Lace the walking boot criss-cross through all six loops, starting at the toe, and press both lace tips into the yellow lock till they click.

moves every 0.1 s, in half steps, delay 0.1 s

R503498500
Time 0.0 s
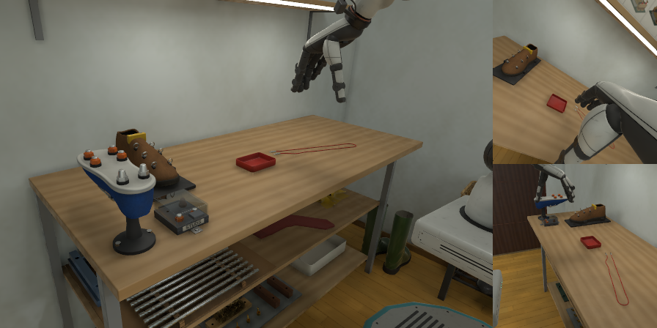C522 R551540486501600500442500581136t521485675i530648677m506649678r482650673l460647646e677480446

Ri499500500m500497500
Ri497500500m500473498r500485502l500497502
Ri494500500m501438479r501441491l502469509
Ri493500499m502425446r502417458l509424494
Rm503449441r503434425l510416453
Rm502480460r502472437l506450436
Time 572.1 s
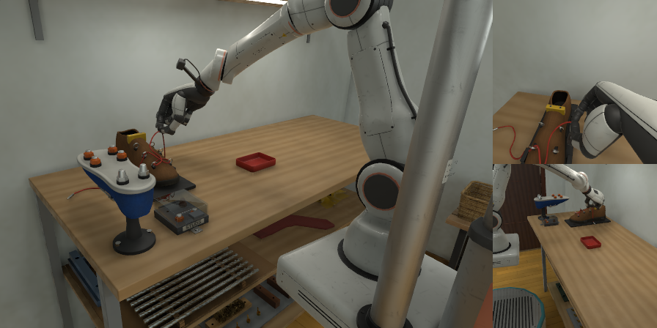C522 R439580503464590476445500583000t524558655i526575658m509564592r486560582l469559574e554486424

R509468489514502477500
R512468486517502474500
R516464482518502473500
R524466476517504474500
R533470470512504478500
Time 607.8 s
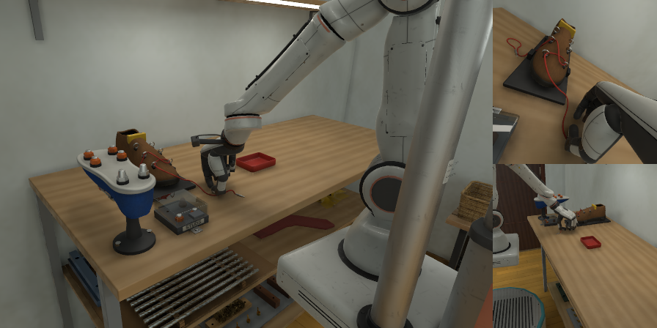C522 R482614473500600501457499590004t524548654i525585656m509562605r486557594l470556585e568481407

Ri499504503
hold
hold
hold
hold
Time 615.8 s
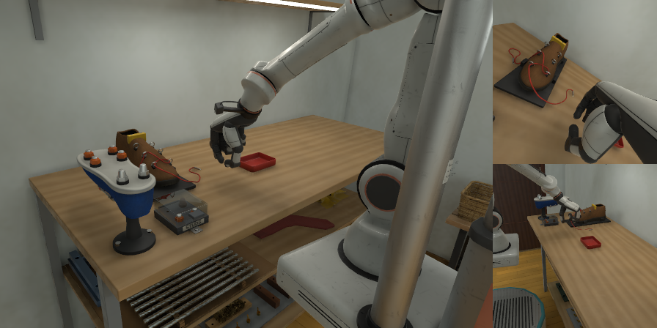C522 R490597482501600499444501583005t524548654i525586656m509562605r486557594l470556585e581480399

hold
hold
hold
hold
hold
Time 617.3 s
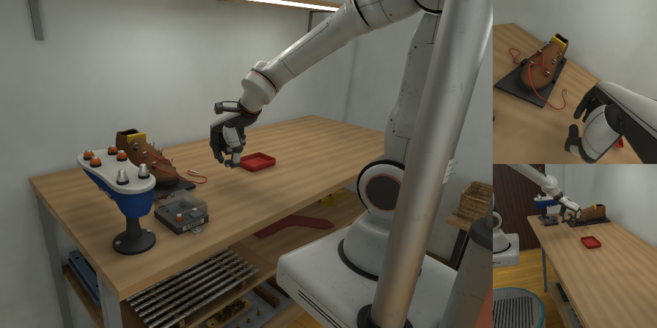C522 R490597482501600499444501583005t524548654i525586656m509562605r486557594l470556585e581480399

hold
hold
hold
hold
hold
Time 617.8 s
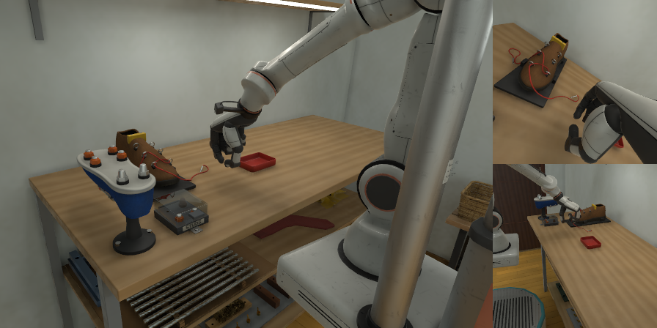C522 R490597482501600499444501583005t524548654i525586656m509562605r486557594l470556585e581480399

hold
hold
hold
hold
hold
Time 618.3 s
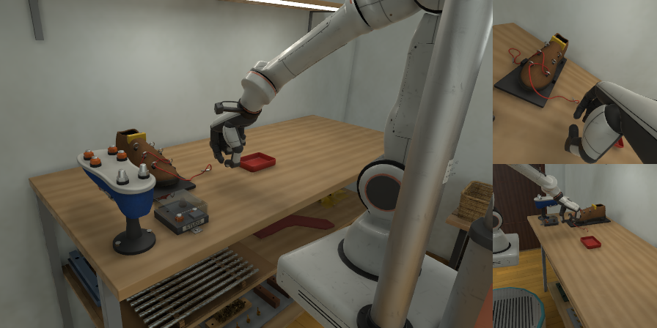C522 R490597482501600499444501583005t524548654i525586656m509562605r486557594l470556585e581480399

hold
hold
hold
hold
hold
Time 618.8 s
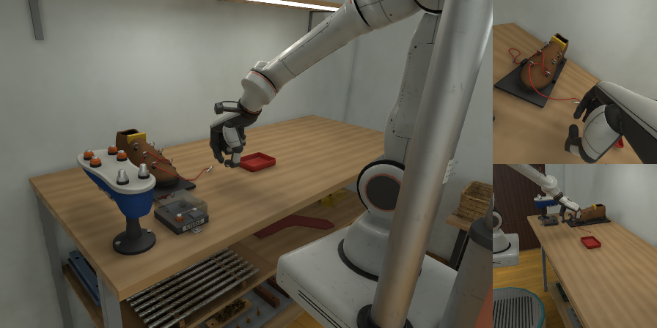C522 R490597482501600499444501583005t524548654i525586656m509562605r486557594l470556585e581480399

hold
hold
hold
hold
hold
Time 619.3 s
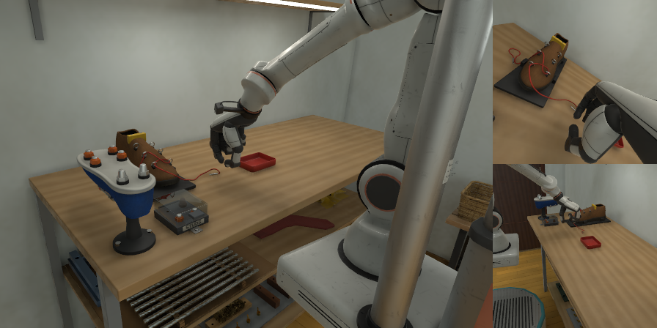C522 R490597482501600499444501583005t524548654i525586656m509562605r486557594l470556585e581480399

hold
hold
hold
hold
hold
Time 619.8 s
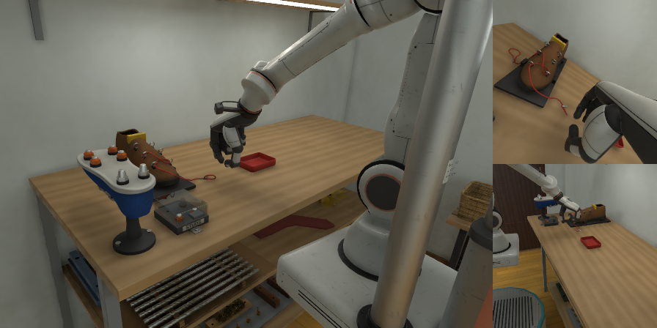C522 R490597482501600499444501583005t524548654i525586656m509562605r486557594l470556585e581480399

hold
hold
hold
hold
hold
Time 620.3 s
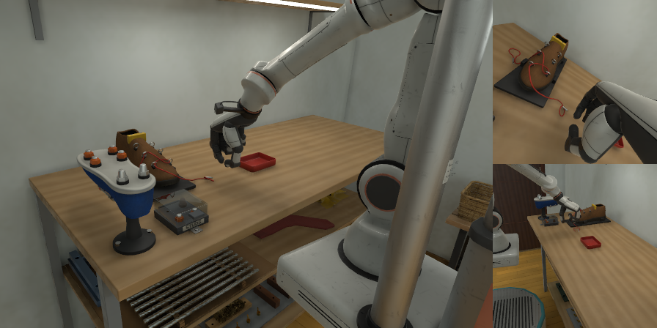C522 R490597482501600499444501583005t524548654i525586656m509562605r486557594l470556585e581480399

hold
hold
hold
hold
hold
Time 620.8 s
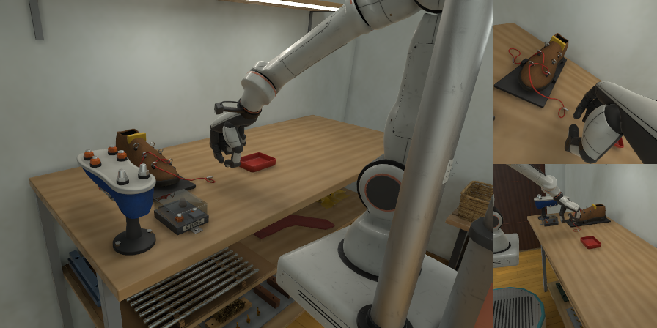C522 R490597482501600499444501583005t524548654i525586656m509562605r486557594l470556585e581480399

hold
hold
hold
hold
hold
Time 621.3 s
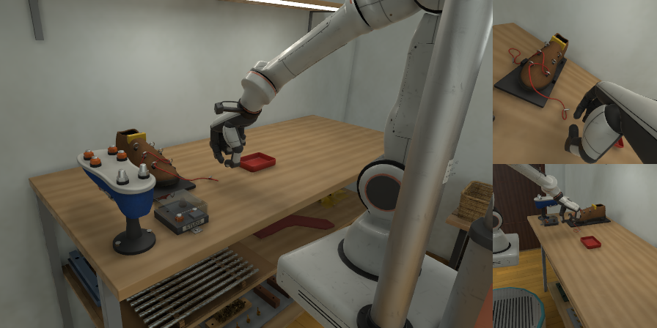C522 R490597482501600499444501583005t524548654i525586656m509562605r486557594l470556585e581480399

hold
hold
hold
hold
hold
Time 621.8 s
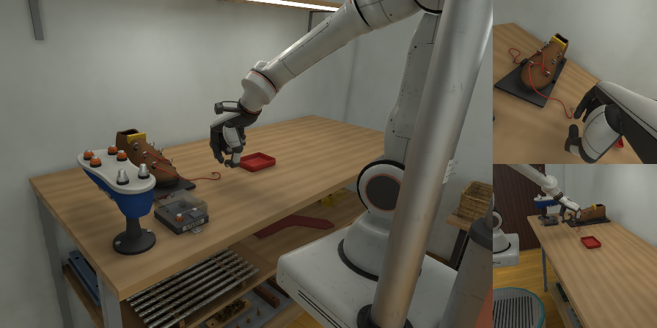C522 R490597482501600499444501583005t524548654i525586656m509562605r486557594l470556585e581480399

hold
hold
hold
hold
hold
